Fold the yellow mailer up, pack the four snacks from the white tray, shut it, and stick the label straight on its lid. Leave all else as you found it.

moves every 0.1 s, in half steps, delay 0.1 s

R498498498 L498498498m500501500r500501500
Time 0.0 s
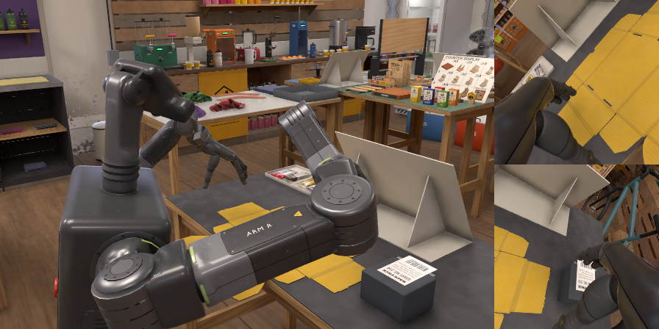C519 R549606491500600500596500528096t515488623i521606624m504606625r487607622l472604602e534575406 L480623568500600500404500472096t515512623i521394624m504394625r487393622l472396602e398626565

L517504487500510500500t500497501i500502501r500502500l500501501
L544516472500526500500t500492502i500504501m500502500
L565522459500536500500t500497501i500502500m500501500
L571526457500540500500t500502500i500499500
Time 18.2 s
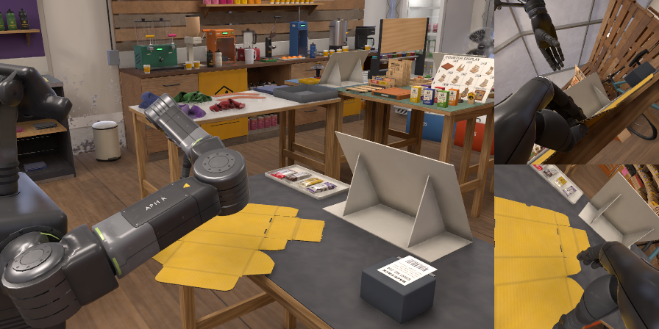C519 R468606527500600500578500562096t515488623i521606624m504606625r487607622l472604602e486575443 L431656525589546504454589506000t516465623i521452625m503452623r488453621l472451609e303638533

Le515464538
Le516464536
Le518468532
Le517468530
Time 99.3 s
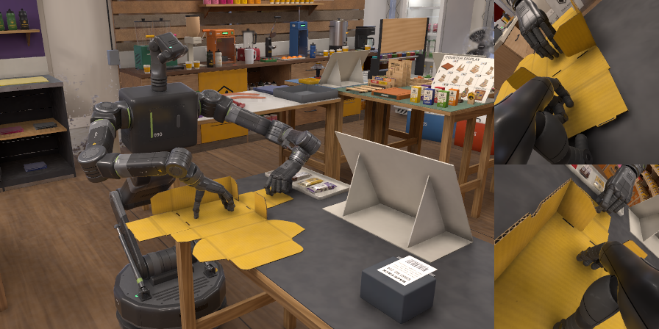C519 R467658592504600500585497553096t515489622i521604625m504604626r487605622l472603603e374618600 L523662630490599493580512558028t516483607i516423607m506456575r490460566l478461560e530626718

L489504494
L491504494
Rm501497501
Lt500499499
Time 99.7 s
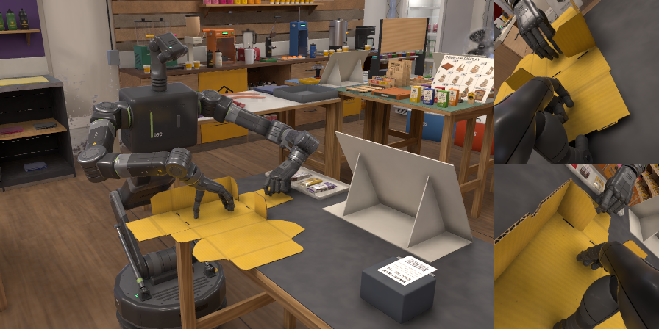C519 R467658593504600500585497553096t515489622i521604625m504604626r487605622l472603603e374618600 L522662630491599493580512558029t516484607i516423607m506456575r490460566l478461560e529626718

hold
Lt500498499
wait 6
Lt501498499
hold
hold
Lt500498499
Rm501498503
hold
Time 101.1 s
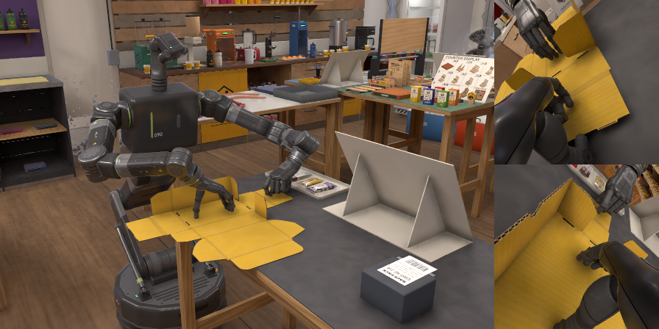C519 R467658593503600500585497553096t515489622i521604625m504604625r487605622l472603603e374618600 L522662630491599493580512558028t516483606i516423607m506456575r490460566l478461560e529626718

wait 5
Rt500505501
Rm501498501
hold
hold
hold
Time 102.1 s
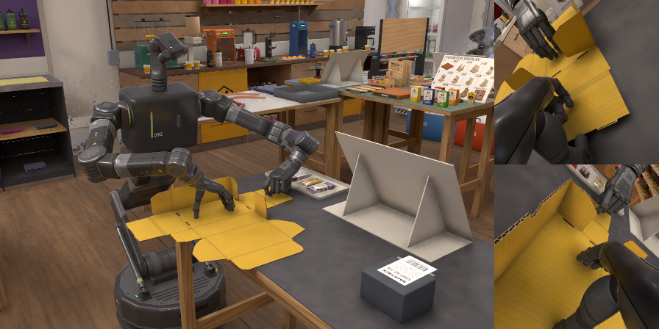C519 R467658593504600500585497553096t515489622i521604625m504604625r487605622l472603603e374618600 L522662630491599493580512558028t516482606i516423607m506456575r490460566l478461560e529626718

Lt500499500
Rm501498502
L493500495496500509500
L493494495488500518500e499506508
L494490497483502525500
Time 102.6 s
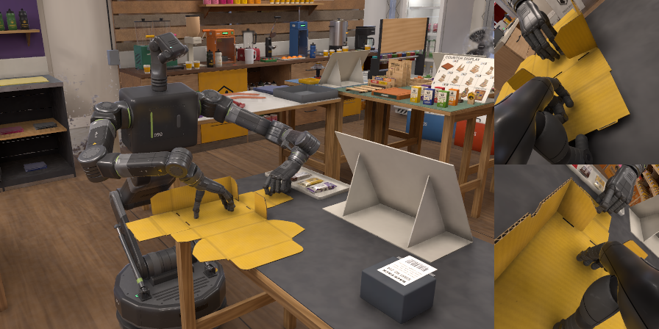C519 R467658592503600500585497553096t515489622i521604625m504604625r487605622l472603603e374618600 L522661630487599491580516558028t516483607i516423607m506456575r490460566l478461560e529627718

Rt499505501 L494486497478502528500t500498499
L494484497478500532500
L494482497478500532500
L494480497478500530500
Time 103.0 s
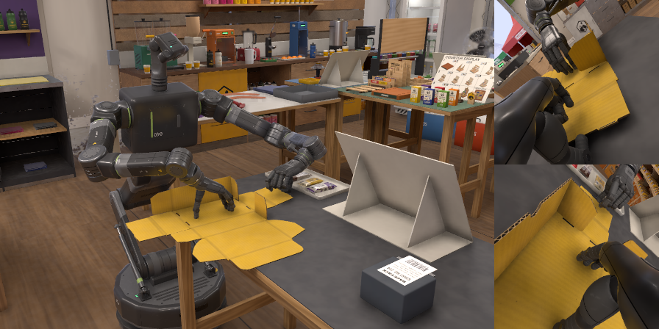C519 R467658592503600500585497553096t515489622i521604625m504604625r487605622l472603603e374618600 L522658630468592477574540554028t516483607i516423607m506456575r490460566l478461560e528630720

L493478497481500527500
L489478494486500520500t500497499
L483476491491502513500
L480476488497502506500
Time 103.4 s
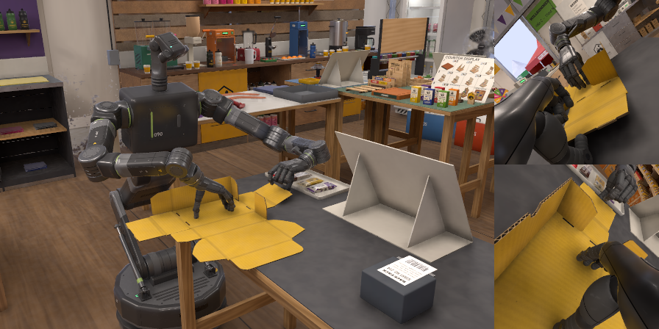C519 R467658592503600500585497553096t515489622i521604625m504604625r487605622l472603603e374618600 L522653629454582466566557549027t516482606i516423607m506456575r490460566l478461560e527634721

Rm500499502 L476476485500502500500
L478476486503500496500
L482474488t500501500
L487482491502500498500
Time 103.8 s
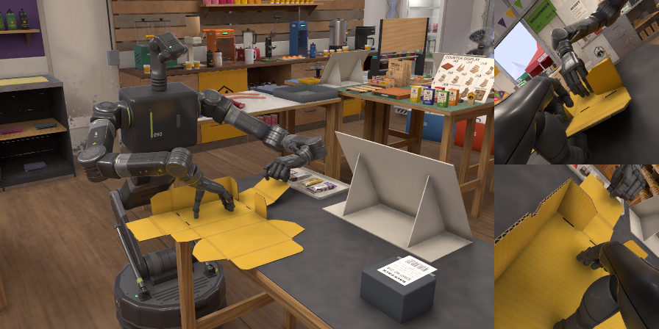C519 R467658592503600500585497553096t515489622i521604625m504605625r487605622l472603603e374618600 L517648627454582467567557548026t516481606i516423607m506456575r490460566l478461560e527633720

Rm501498502
Lt500501500
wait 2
Lt500501500
Lt499501500
hold
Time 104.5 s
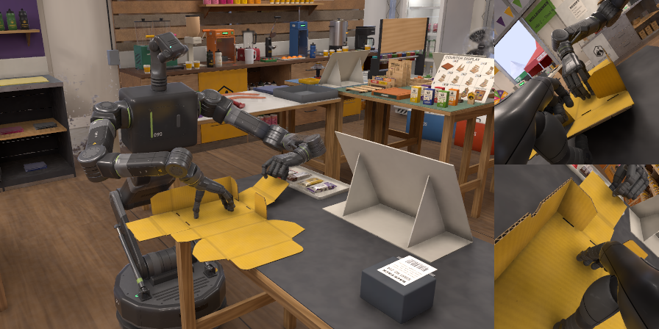C519 R467658592503600500585497553096t515489622i521604625m504605625r487605622l472603603e374618600 L516647626454583468567556548028t516483606i516423607m506456575r490460566l478461560e527632720

hold
hold
Rm501497502
hold
hold
hold
hold
Lt501500500
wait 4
Lt500499500
hold
hold
hold
Rm500497502
hold
hold
L486472489505500493500t500500499
L471446482511500486500e514462488
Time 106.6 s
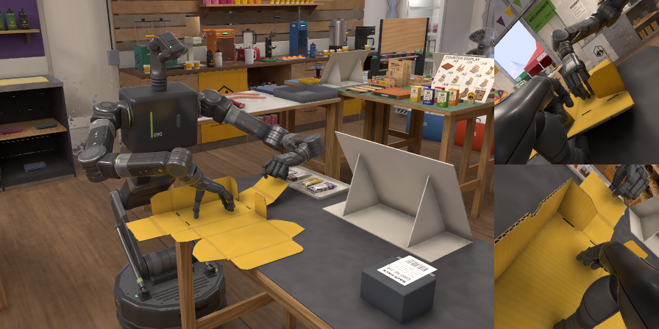C519 R467658593503600500585497553096t515489622i521604625m504605625r487605622l472603603e374618600 L516647626455583468567556549028t516483607i516423607m506456575r490460566l478461560e527632720

L460436476511500484500
L456444473509498485500t499500500
L451450468506498489500
L447454468505500493500
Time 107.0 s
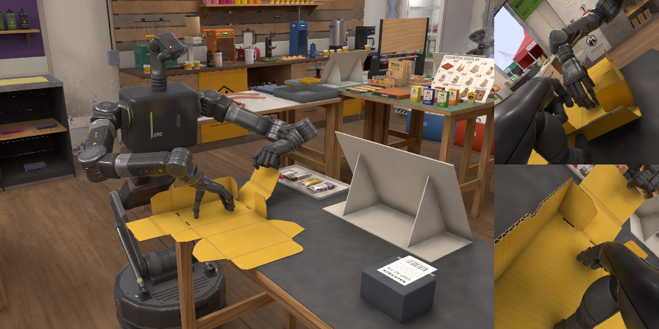C519 R467658593503600500585497553096t515489622i521604625m504604625r487605622l472603603e374618600 L508635622464590474573544552028t516483606i516423607m506456575r490460566l478461560e529625716

L439466468508500489500
L433480469511500486500
L428490470511500484500
Rm501497502 L429496468511500486500
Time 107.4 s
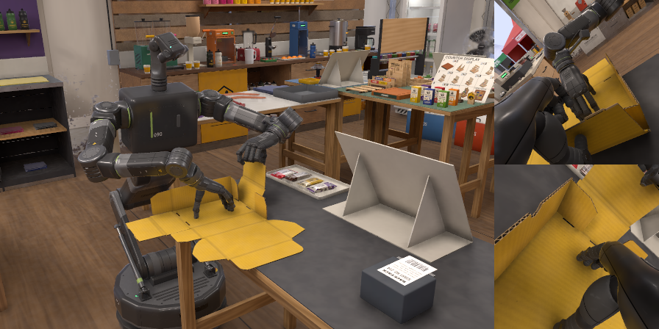C519 R467658593503600500585497553096t515489622i521604625m504604625r487605622l472603603e374618600 L496629615472594480576535555028t516483606i516423607m506456575r490460566l478461560e528620708

L429504466508500491500e484484458
L434512463503500496500
L441524466497500504500
L449536470492500511500
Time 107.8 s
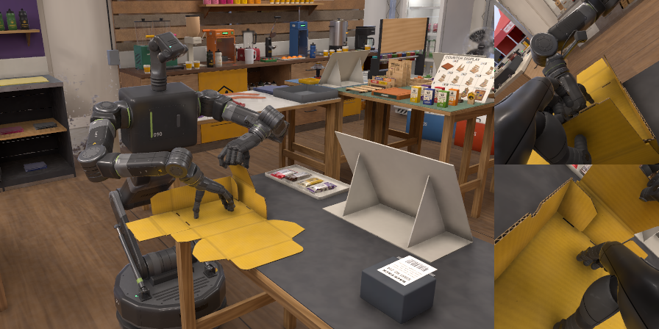C519 R467658593503600500585497553096t515489622i521604625m504605625r487605622l472603603e374618600 L482629609477596484578528556029t515483607i516423607m506455576r490460566l478461560e525617699

L460548476489500516500t502499499
L469544480489500516500
L482510488495498507500
L498468498503498496500t501500500
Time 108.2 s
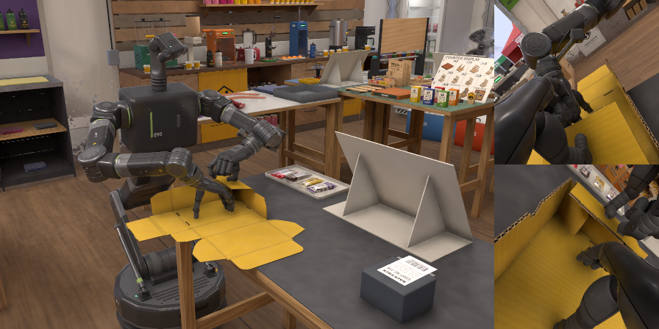C519 R467658592503600500585497553096t515489622i521604625m504605625r487605622l472603603e374618600 L474637604469592478575538554027t516482606i516423607m506456575r490460566l478461560e520625697

L522438512508500489500
Rm501497503 L540430524511500486500t500501500
L559436534509500485500e526442513
L570450540508500489500e528452524
